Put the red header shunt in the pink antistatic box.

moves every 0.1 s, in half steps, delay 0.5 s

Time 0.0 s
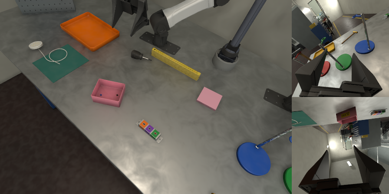C556 R481591383453533418587504451075 L624601287427518434459565564075

hold
R503500494500500496500
R505500485498500488495
R511502471493500476500
R515500457490500467496
R520500447491502459500
R522500441491502457500
R523504439493502456500
R523504436493502456495
R524506433493502456500
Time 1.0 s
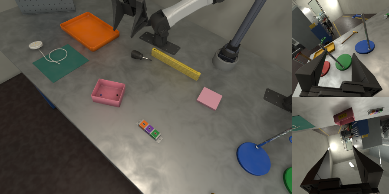C556 R483592379457536417587491451067 L624601287427518434459565564075

R525506431495502455497
R524508429497504454500
R523508427499504454500
R525510426501506453500
R527510427501506453495
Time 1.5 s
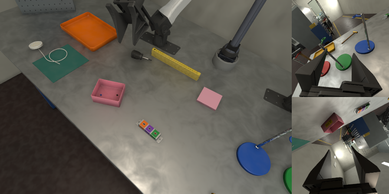C556 R488593366468544416578461450062 L624601287427518434459565564075

R528512429502506455500
R529514430504508454497
R529516433506508455500
R529516433508510454500
R525516435509510456500
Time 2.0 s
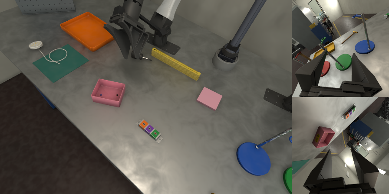C556 R493596351482552417557437448054 L624601287427518434459565564075

R525518435509510456495
R525520435512512456500
R525522435514512455497
R524522438515512457500
R522522441516512456500
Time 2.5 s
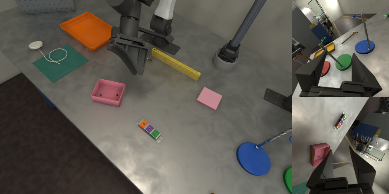C556 R499599337495560420530424442051 L624601287427518434459565564075

R524522445519512457500
R525522447520512459495
R524524449523514459500
R523524452524514461497
R523524455526516460500
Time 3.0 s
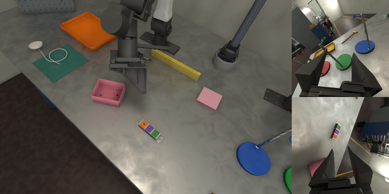C556 R504604324508566426500425433043 L624601287427518434459565564075

R520522459527516462500
R519524461528516464500
R517524465529516465495
R516526468531516466500
R515526473532516468500
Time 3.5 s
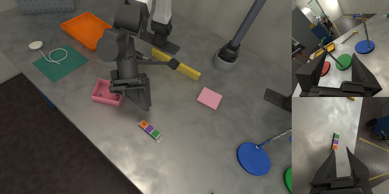C556 R508608313521573435472441424035 L624601287427518434459565564075

R513524479533516469500
R513524483534518471500
R512522489533516474500
R511520491529514479500
R509516495522510483500
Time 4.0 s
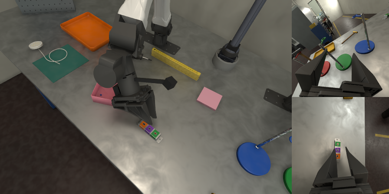C556 R511613306533578447451467420030 L624601287427518434459565564075

R507510496516508488500
hold
R503502498504502495500
hold
R504502500
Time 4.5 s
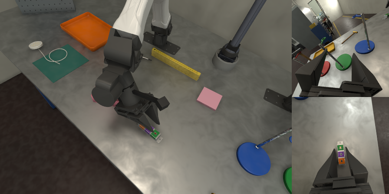C556 R513618303542582461438494422030 L624601287427518434459565564075

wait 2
R506512499501502497481
R511520499496504498500
R511530499495506499500
R510532501495506499500
R507522500495504499500
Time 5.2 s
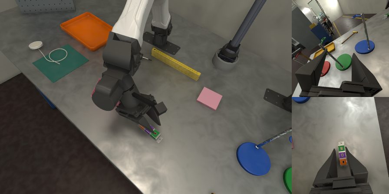C556 R514618303544582463437499423030 L624601287427518434459565564075

R503510498
R502502496
hold
hold
hold
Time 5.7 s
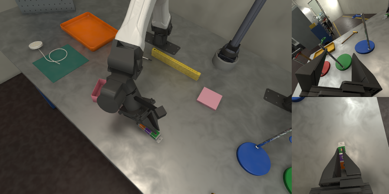C556 R515624303543581460434498425011 L624601287427518434459565564075

hold
R504502500
R504504500
R504506500
R504508500
hold
R507506500
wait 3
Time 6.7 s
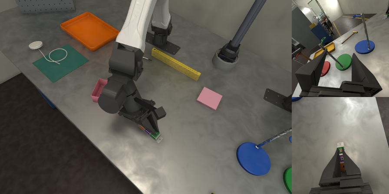C556 R515625302543580458434496425011 L624601287427518434459565564075

hold
R505508501501500497497
hold
R505508501500498500497
hold
R504508502502500499504
